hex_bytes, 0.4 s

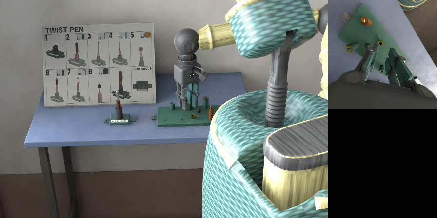R 52 976 1651, -1 100 -1, -85 -1 -52, 27. Camera 1049, -2 52 85, 100 3 0

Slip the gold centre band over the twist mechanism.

8627B781C8188034A7C1B
